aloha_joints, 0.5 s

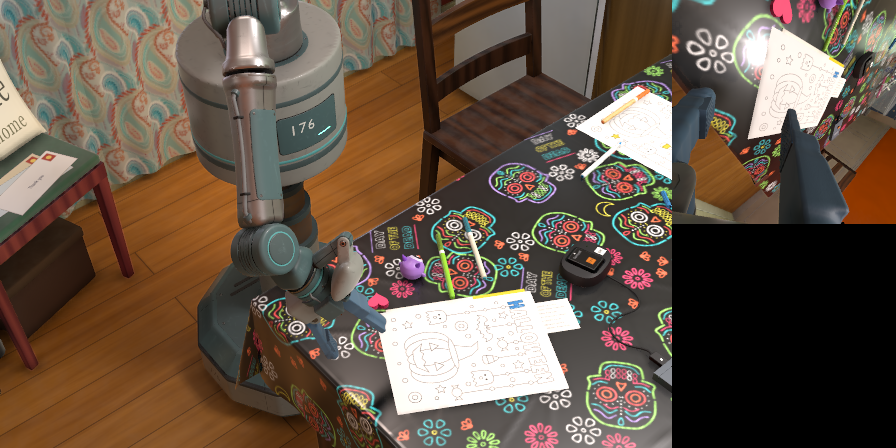R joints 33 64 72 47 58 -35, 672 -235 104, 31 54 -78, 38 68 62, 78. Torso joints 232. Camera 1455 -813 1228, -61 41 -68, 60 80 -6
[0.579, 1.116, 1.250, 0.826, 1.010, -0.615, 0.86, 0.232]

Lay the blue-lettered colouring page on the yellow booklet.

[0.581, 1.027, 1.271, 0.748, 1.039, -0.541, 1.00, 0.232]
